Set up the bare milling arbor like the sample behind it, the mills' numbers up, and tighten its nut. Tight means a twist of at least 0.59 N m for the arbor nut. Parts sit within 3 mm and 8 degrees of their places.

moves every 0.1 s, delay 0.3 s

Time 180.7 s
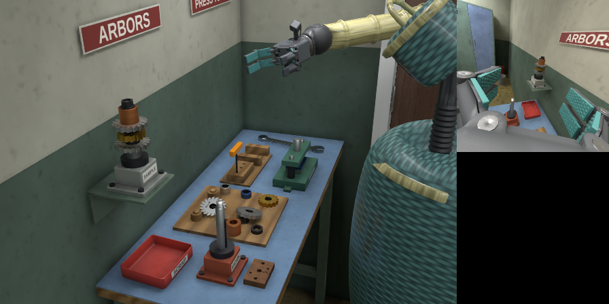C525 R521577549430513430431512571112e680562606

hold
R500498499
R500494499e500494500
R500487499e500486500
R499481499e500480500
R499476499e500478499
R500475500e500477498
R500476500e500477499
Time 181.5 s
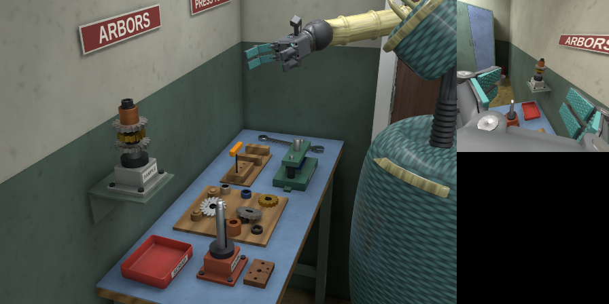C525 R521572549430513430431512571112e680557606

R500478499e500478500
R499479499e500479500
R499479500e500480500
R500480500e500480500
R500480499e500480501
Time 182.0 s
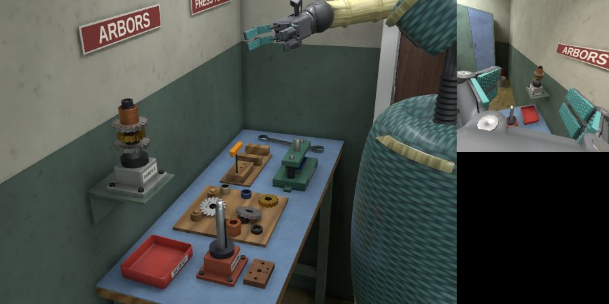C525 R521561549430513430431512571112e680547605

R500479499e500479500
R500479499e500479500
R499479499e500479500
R499479500e500479500
R500479500e500480500
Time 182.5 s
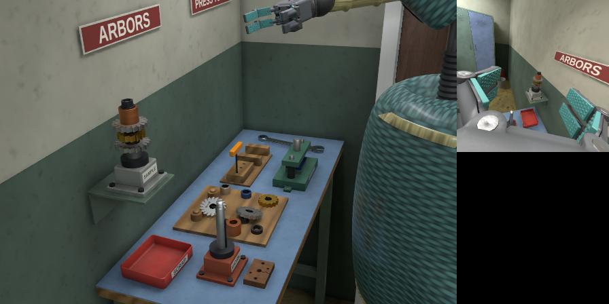C525 R521549549430513430431512571112e680536605

R500481499e500481501
R500485499e499482502
R499492500e499488502
Re500495501
R500500500
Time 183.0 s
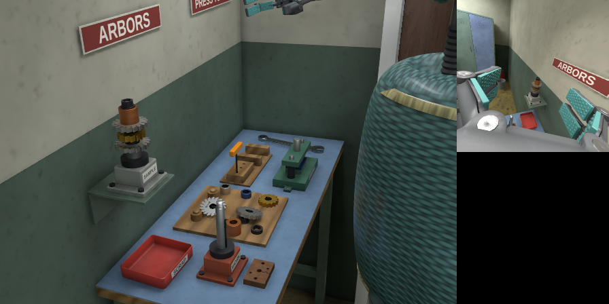C525 R521538549430513430431512571112e680523606

hold
hold
hold
R499500499
R496503501500501499500
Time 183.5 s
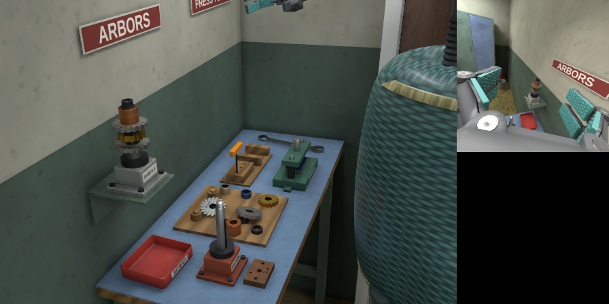C525 R521537549430513430431512571112e680522606

R491509503499503498500
R484518506499506497500
R478527509499509496500
R474535512499511494500
R472544515499513493500
R472553517500515491500
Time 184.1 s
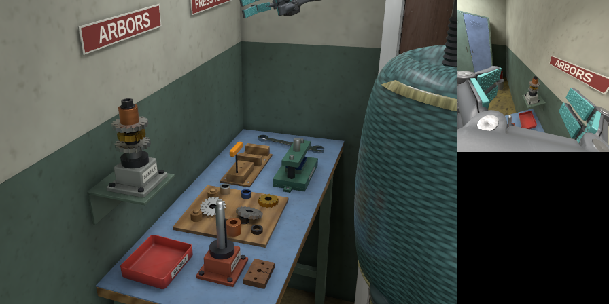C525 R517542551427514433435515574112e677522607

R473562520501517489500
R476569521502518487500
R482576521503518486500
R489580520505518484500
R496582520506517483500e465499505
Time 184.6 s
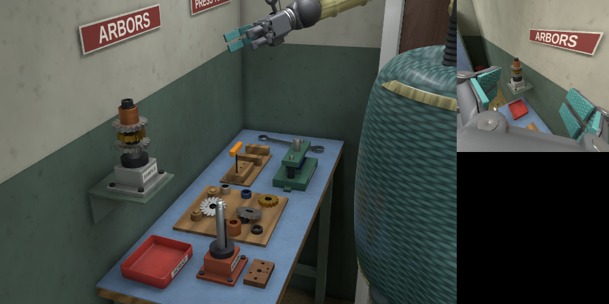C525 R503567559416525452457523587112e665522611

R503580519508516482500e465503505
R510578516508515482500e466504505
R516572515509513482500e467503503
R519564512509511483500e469503503
R521556509508509484500e472504502
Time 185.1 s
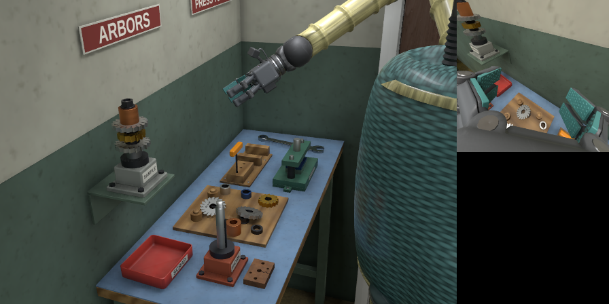C525 R498609570417553482493522597112e648524615

R521546508507508486500e476503501
R519536506506506489500e480502500
R515526504505504491500e485502500
R509515502503502494500e490500499
R504506500
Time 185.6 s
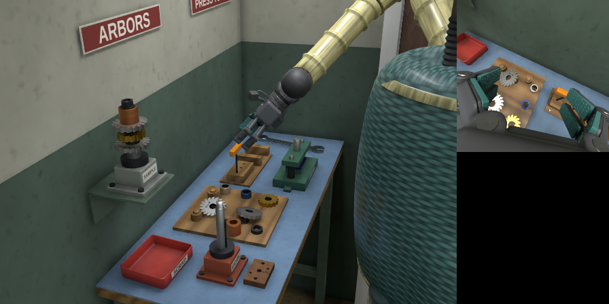C525 R509643576436576507517505598112e632529618

R501501500
hold
R500500500
R500500499500501500460
R497494500500501500460
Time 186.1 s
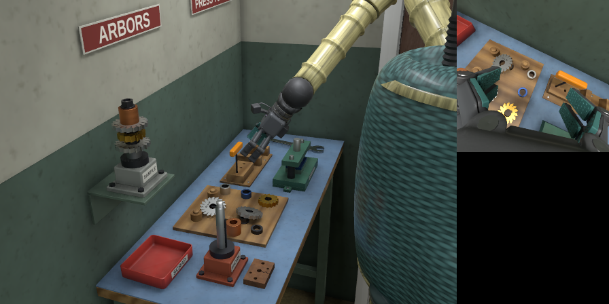C525 R513649577441580511519500598112e629529618

R492485501500500500460
R486475502501500500460
R481466503501500500477
R478481503
R479511503
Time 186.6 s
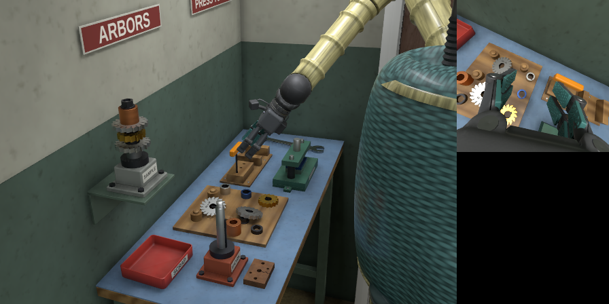C525 R510645578441580512520500598059e629526616

R483537504500500499500
R489548504
R495548501
R498545499
R498538500
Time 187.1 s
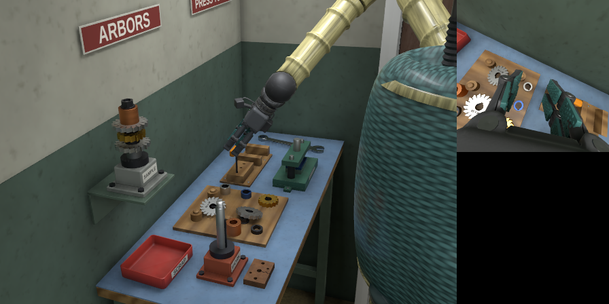C525 R500648580442581512520500598050e619524613

R497528501
R499516500
hold
hold
hold
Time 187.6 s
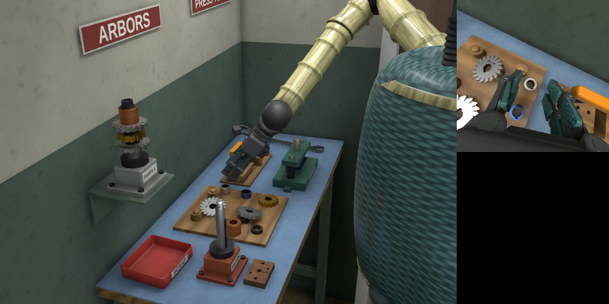C525 R499668580442581512520500598050e611545623

hold
hold
hold
R494507500
R488515501
R485519503
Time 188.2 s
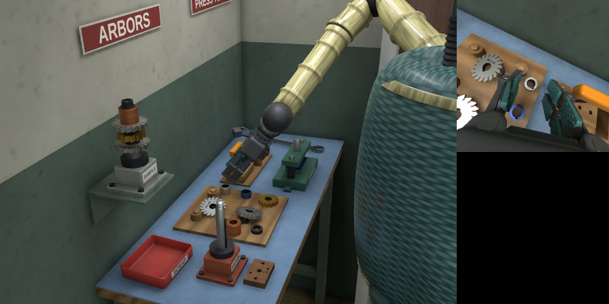C525 R499668580442580512520500598050e611546623

R486518503
R489515502
R491512501
R494507501
hold
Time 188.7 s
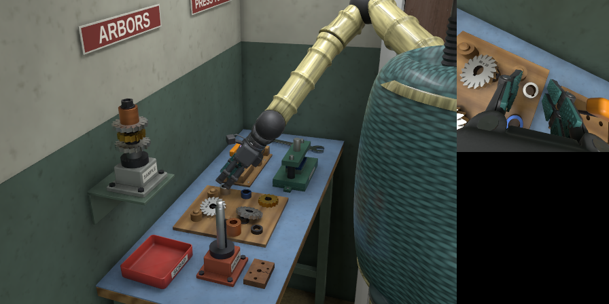C525 R493676581442581512520500598050e604553624

hold
R501499499500500500479
R500500500
hold
hold
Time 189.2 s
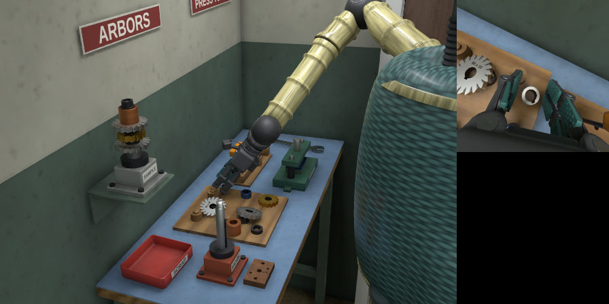C525 R491679581442580512520500598050e602555624

hold
hold
R500489499
R500478495500501500500
R500470482500504500500e495475489
R499468468500508500500
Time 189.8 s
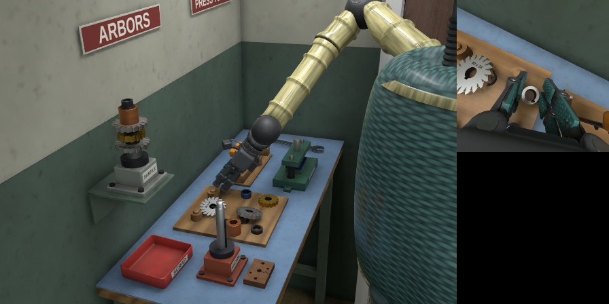C525 R491679581442581512520500598033e602555624

R498468459500510500500
R498469457500511500500
R499469456500511500500
R499469456500510500500
R499469456500510500500
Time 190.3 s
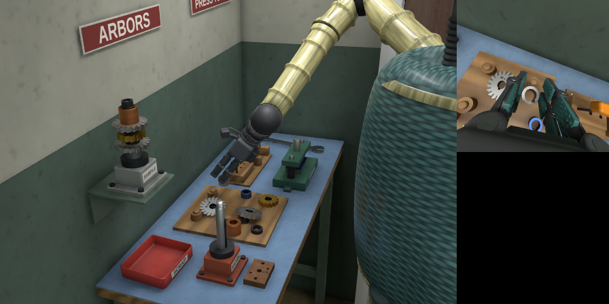C525 R491663568444581519531500595033e598544618

R499469456500511500500
R499470456500511500500
R499471455500511500500
R499472455500511500500
R499473454500511500500
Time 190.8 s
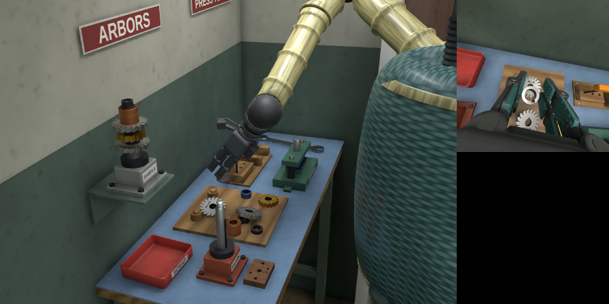C525 R491646545449581530550499587033e584532606

R499475453500511500500
R499478452500511500500
R499483450500511501500
R499488449500511501500
R500495450499510500500
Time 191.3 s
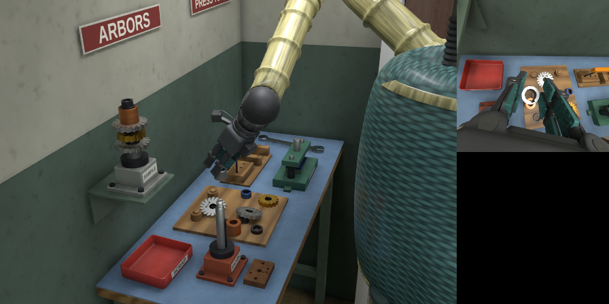C525 R491631518457580541568499573033e565518581

R499501453499509500500
R499503464500507500500
R500502476500505500500
R500500488
R501500497
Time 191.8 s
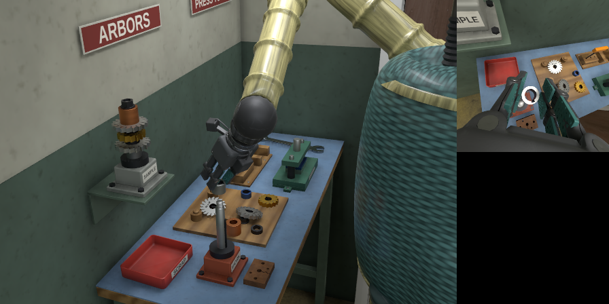C525 R491628493465580548580499560033e549516558

R500500500500500500500
R500500500
hold
hold
hold
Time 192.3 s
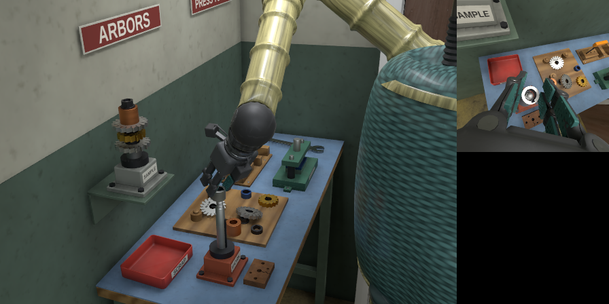C525 R491629490466580549581499558033e547517555

R501507502500500499500
R501515503
R500519502500499499500
R500520500
R501523499
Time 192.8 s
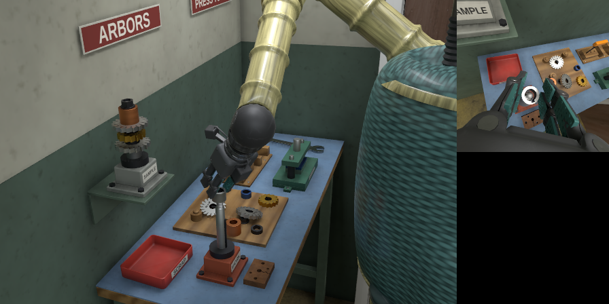C525 R491631490467581549581498558033e547517556

R500525499
R500525500
R500525500
R500529500
R500532500
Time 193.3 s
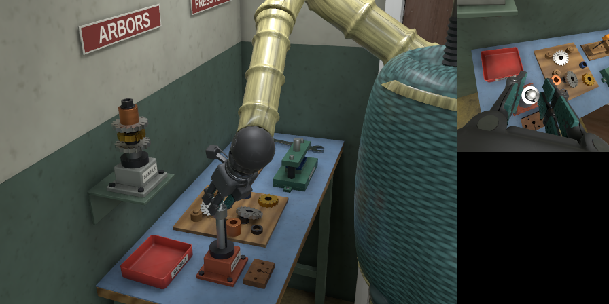C525 R491643491467581549581498559033e542523554

R500532500e484527501
R500527500e485535511
R500521500e488534514
R500514500e492525510
R501507500e496514505
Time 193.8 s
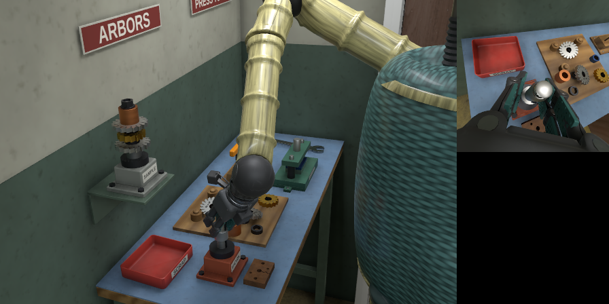C525 R491659491467581549581498559033e534533552

hold
R500501500
hold
hold
R500501500500500500517
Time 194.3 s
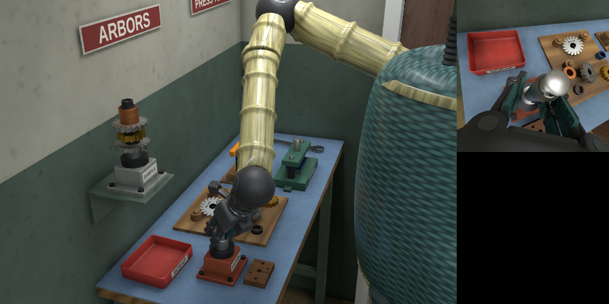C525 R491664491467581549581498559033e530544556

hold
hold
hold
hold
hold
R506495491e498509504
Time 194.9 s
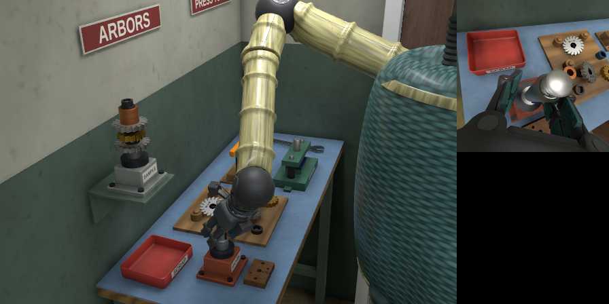C525 R491664491467581549581498559050e530544556

R513489482500500500540e496517506
R520484476e495509498
R524481475500498499500
R528482489500493498500
R529487511500487497500
R526492531499483496500
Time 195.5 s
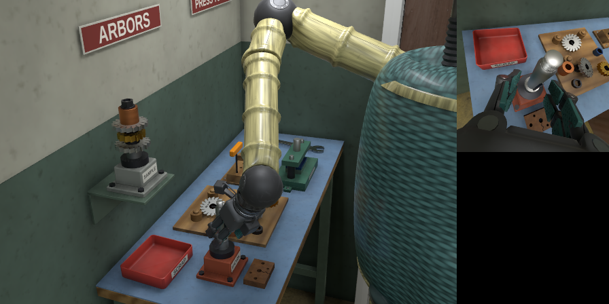C525 R496660485467581548581498559064e529548557

R523497540499482495500
R518500542500482495500
R513502540501482495500
R507503540502483495500
R502504540502483496500
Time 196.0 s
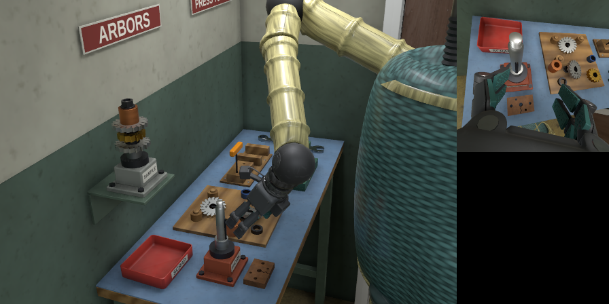C525 R511654494460584537561494579090e544540576

R496506538502482496500
R490508537502482496500
R485509536502482496500
R481509536503482496500
R478510535503482496500
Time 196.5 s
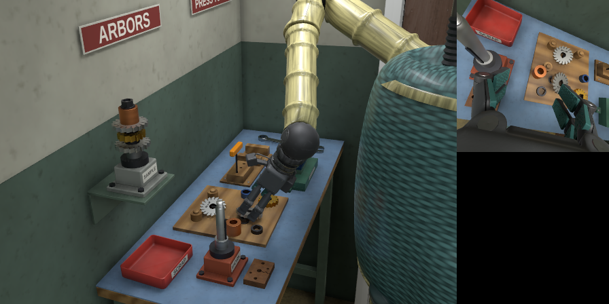C525 R512657515456586526531488594090e565537596

R474511534503482496500
R473512534504482497500
R472512534504482497500
R473512533504483498500
R475510530504484498500e502501501
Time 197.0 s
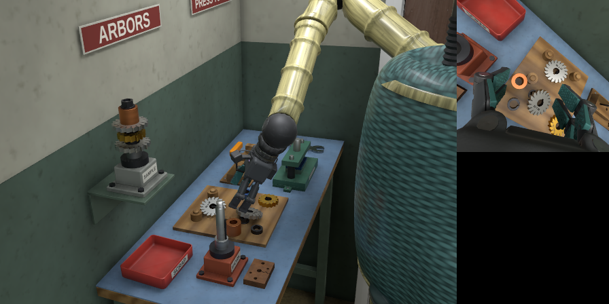C525 R502662532455588515501483599090e576536604

R481508523503487499500e501499500
R486505516502491499500e499498498
R493502508e499499499
hold
hold
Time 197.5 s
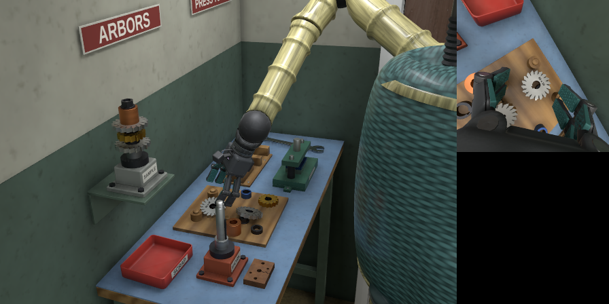C525 R488668548455589507471478593090e579536605

hold
hold
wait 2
R497509501500497500506
R493519502500495499500
R490523503500495499500
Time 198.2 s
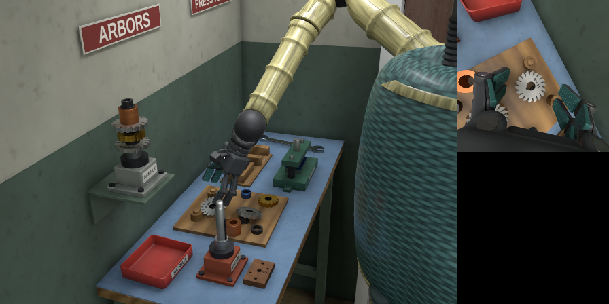C525 R486669550456589507467477592090e578535604

R490522502501496499500
R492518501
R493514501
R496509500
hold
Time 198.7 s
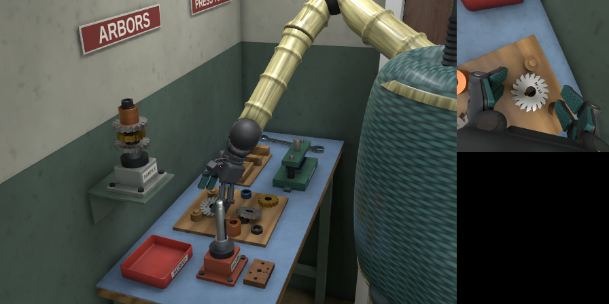C525 R483677551457590504461477589096e573541604

hold
hold
R500500500500500500477
hold
hold
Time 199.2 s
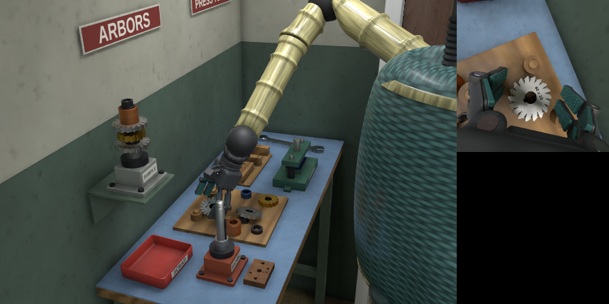C525 R481681551457590504460477589096e571545605

hold
hold
hold
R500499500499500500495
hold
R500500500500500500500
